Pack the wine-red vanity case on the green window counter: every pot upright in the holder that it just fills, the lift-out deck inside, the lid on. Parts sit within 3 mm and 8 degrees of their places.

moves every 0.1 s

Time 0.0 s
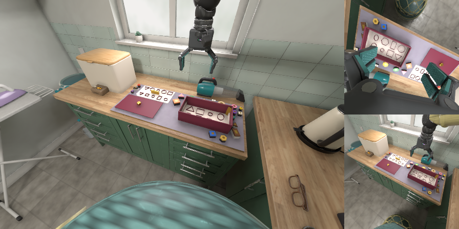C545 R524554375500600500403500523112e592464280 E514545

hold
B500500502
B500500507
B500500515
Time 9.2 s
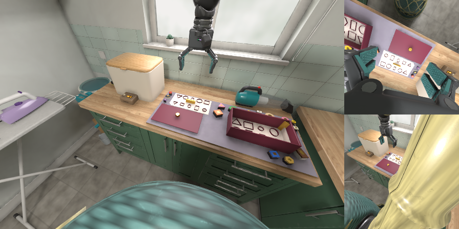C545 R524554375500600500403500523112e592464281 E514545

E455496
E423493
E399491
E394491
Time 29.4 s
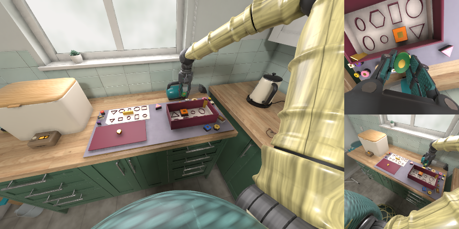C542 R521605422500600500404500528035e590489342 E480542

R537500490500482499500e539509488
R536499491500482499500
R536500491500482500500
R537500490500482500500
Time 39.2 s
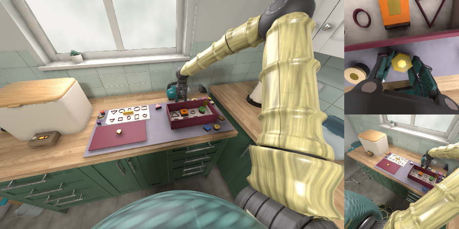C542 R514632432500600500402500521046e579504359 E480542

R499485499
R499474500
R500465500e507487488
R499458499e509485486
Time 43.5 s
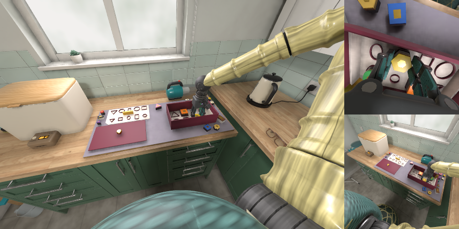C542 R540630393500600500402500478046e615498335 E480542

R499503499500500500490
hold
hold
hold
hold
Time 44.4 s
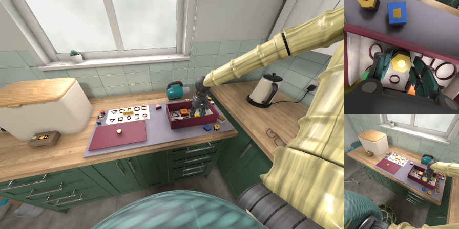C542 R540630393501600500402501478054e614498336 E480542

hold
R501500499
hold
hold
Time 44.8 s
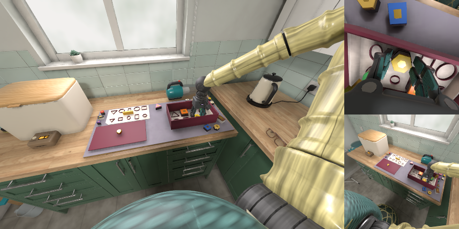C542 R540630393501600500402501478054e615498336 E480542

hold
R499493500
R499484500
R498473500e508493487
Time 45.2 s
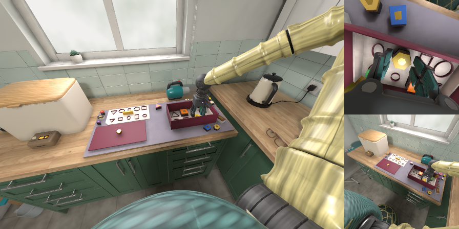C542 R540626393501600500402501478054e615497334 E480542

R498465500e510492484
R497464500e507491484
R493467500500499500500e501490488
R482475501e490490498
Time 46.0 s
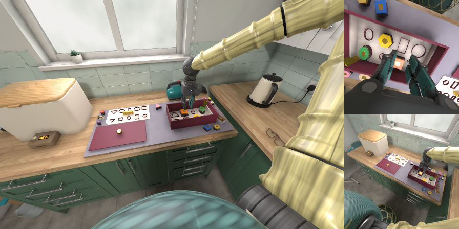C542 R519608395501600500403501475032e605489333 E480542

R445500504500498500500e455496522
R446500504500498501500e456498520
R446499505500497501500e457498519
R446500505500497501500e456500519
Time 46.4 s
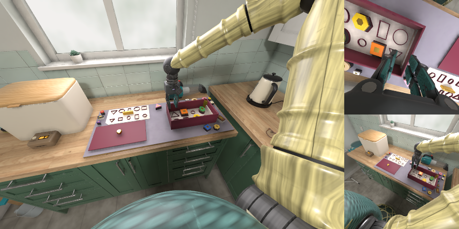C542 R495608397501600500404501471032e585487342 E480542

R445500504500498501500e456502517
R445500504500498501500e457504515
R446500505501497501500e457505514
R447500505501497501500e457506512
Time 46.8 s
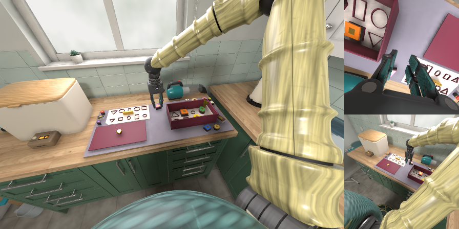C542 R472608398501600500405501468032e565488349 E480542

R446500505500498501500e456508511
R445500505500498501500e457509511
R446500505501497501500e457510509
R447500504501497500500e457511508
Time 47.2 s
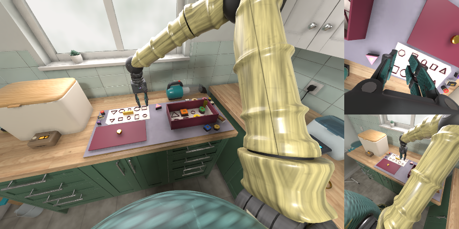C542 R448608400501600500407501464032e545492354 E480542

R446500504500497500500e457514507
R446500505500498501500e457514505
R447500505501498501500e457516504
R447500505501497501500e457517503
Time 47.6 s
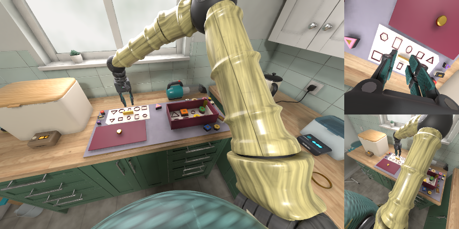C542 R425608402501600500408501461032e526498356 E480542

R447500504501497501500e457519502
R446501504e456521501
R446502505501498500500
R447504505500497500500
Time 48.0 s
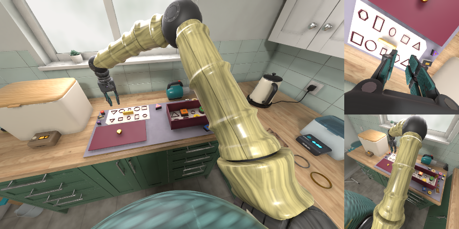C542 R404609403501600500409501458032e506508356 E480542

R447506505500497501500
R448511505501498501500e455534496
R452516505e457536495
R461520503501498501500e464533495
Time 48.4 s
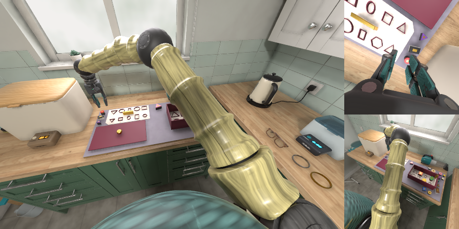C542 R380614405501600499411500455032e486523355 E480542

R472521503e473529497
R485519502e485520499
R494516502e493511500
R498511501501499500500e497507501
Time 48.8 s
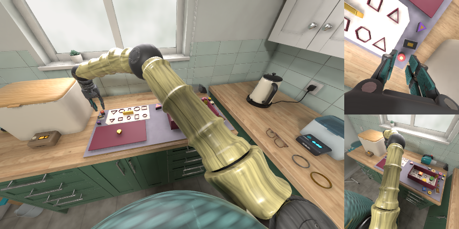C542 R373622406500600499411500454032e477532354 E480542

R499507500
R500503500
hold
hold
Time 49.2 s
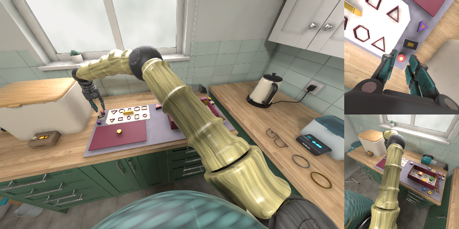C542 R373624406501600500412500453032e477534354 E480542

R501500500
hold
hold
R500499500
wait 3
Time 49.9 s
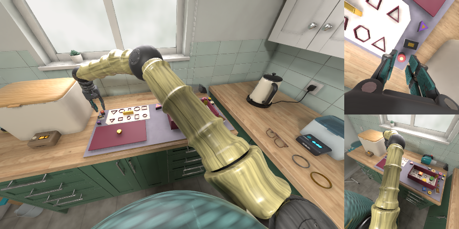C542 R374623406500600500412500453032e477534354 E480542

R499506501
R498512501
R498516500
R499515500
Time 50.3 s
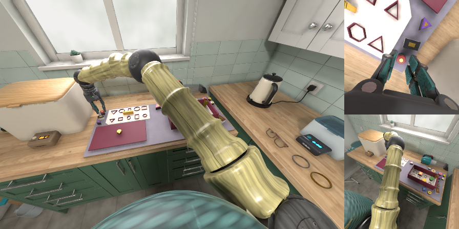C542 R373629406501600500412500453032e476536354 E480542

R500511500
R500508500
R500506499
R500504499
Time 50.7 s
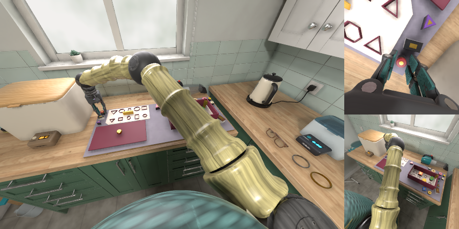C542 R373632406500600500412500453032e475538355 E480542

hold
R500500500500500500482
hold
hold
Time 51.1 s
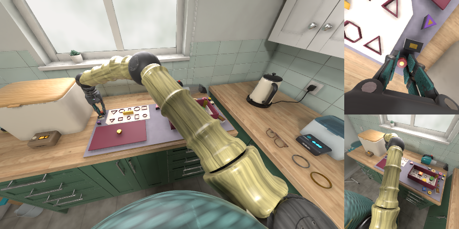C542 R373632406501600500412500453022e475539355 E480542

hold
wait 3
R500500500500500500490
hold
R501500500
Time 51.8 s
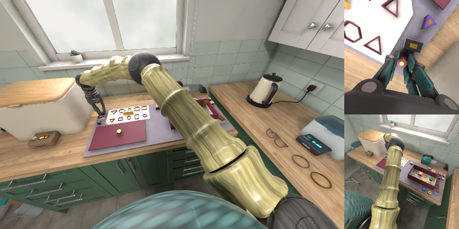C542 R373632406500600500412500453022e475539355 E480542

hold
hold
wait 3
R500493500
R500484500
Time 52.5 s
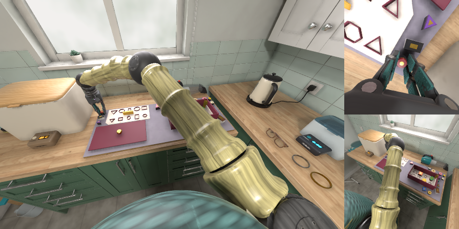C542 R373632406501600500412500453022e476538354 E480542

R501473500
R503466499e508484499
R512466500500501500500e517478502
R524471501499502500500e525471503
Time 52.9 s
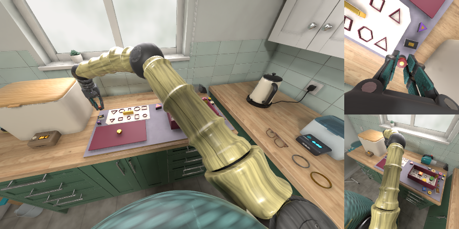C542 R374620406500600500412501453022e480530354 E480542

R537477501499503500500e535466505
R548481501499504500500e544464507
R553487501499504500500e548466507
R555491501499505500500e548469506
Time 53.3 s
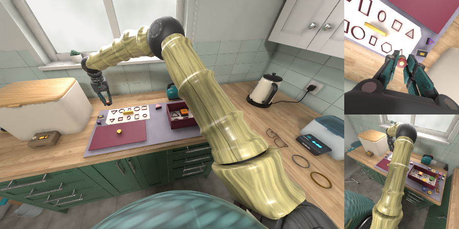C542 R391611407500600500409500457022e497515357 E480542

R556496501500505499500e546473504
R556498501500505499500e546476503
R557499501499505499500e546480502
R557499502499506499500e545482500
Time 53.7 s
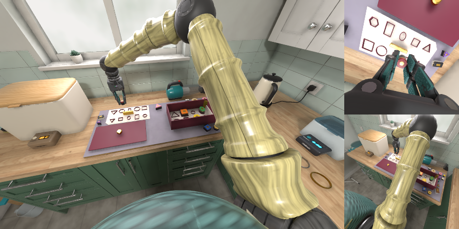C542 R418609408500600500406500465022e517504358 E480542

R557500501499506500500e544483499
R556500501500505499500e543484497
R555500501500505499500e542486496
R555500501499506499500e542487495
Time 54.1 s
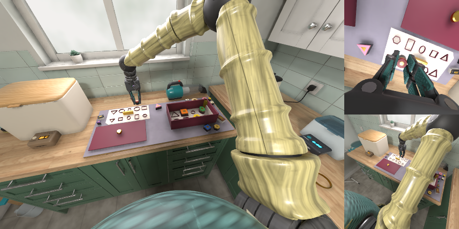C542 R440609408500600501404500472022e537497357 E480542

R555499501499506499500e542488494
R554500500500506500500e542490493
R555500500500506500500e542491491
R555499501500506499500e541492490
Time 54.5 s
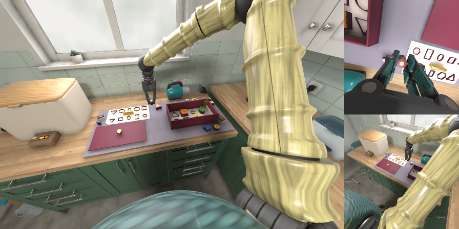C542 R467609409499600500402499482022e556492354 E480542

R555499501500506499500e541494490
R555500501499506499500e541495489
R554500501499505499500e540497488
R554500501500505499500e540498486
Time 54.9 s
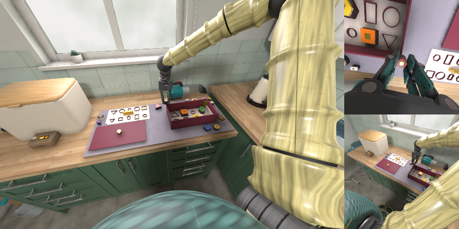C542 R491609410500600500400500491022e575490349 E480542

R554500501500505499500e540498485
R555499501500505499500e540499485
R555499501500505499500e540501484
R554500501500505499500e538503483
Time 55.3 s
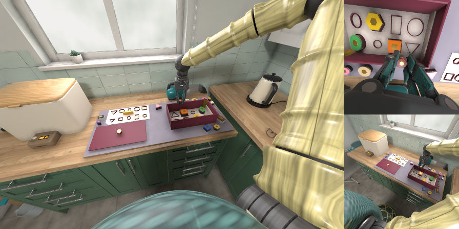C542 R515609410500600500400500498022e593490342 E480542

R548500501500504499500
R539499501500503499500
R527499501500502499500
R519499501
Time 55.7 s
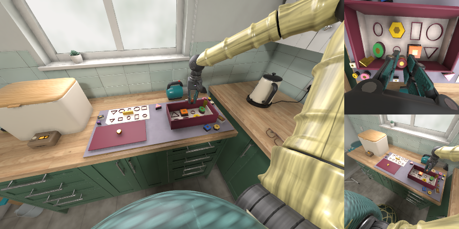C542 R532609411500600500400500503022e605491336 E480542

R512499500500501499500
R507499500e507503498
R503500500e505503500
Re502501500
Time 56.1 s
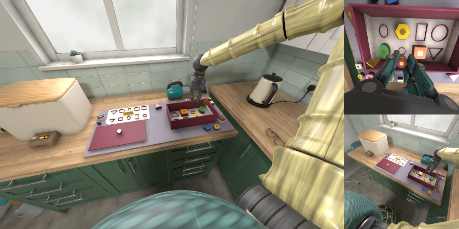C542 R536609411500600500400500504022e608492335 E480542

hold
hold
hold
R499499500
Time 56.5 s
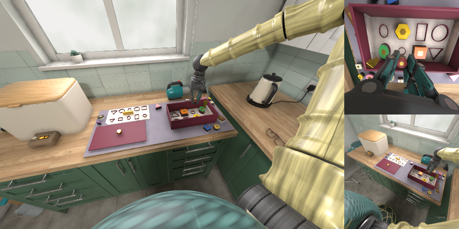C542 R536609411501600500400501504022e608492335 E480542

R498499500
hold
R499499499
hold
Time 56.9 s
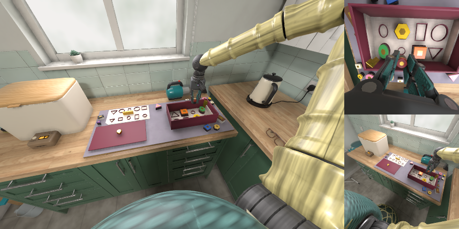C542 R536609411501600500400501504022e608492335 E480542

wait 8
R500500499
hold
hold
hold
R500508500
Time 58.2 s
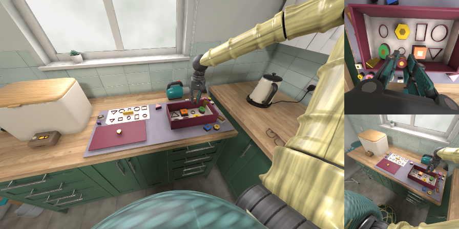C542 R536609411501600500400501504022e608492335 E480542

R500519500
R500530500
R500536501e496513515
R501533500
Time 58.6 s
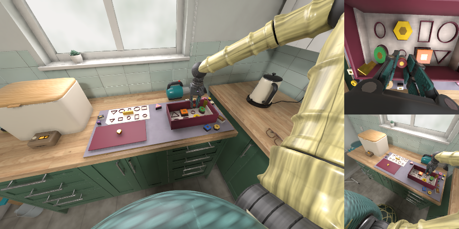C542 R536621411501600500400501504022e606495340 E480542

R501525499
R499516499
R498511499
R499507500
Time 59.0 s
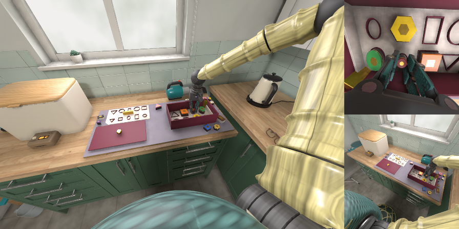C542 R536629411501600500400501504022e603498344 E480542

R500504500
hold
hold
hold
hold
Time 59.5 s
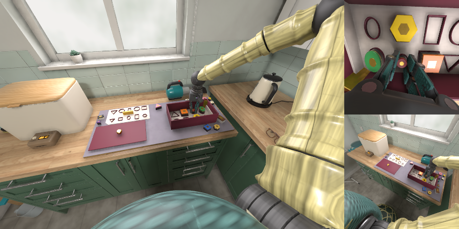C542 R536630411500600500400500504022e603498344 E480542

hold
R499501500500500500510
R499501500500500500509
hold
hold
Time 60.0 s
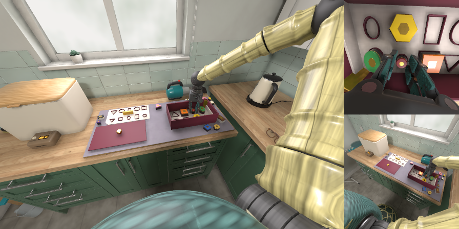C542 R536631411500600500400500504031e603498344 E480542

R500499499
hold
hold
hold
R499493500
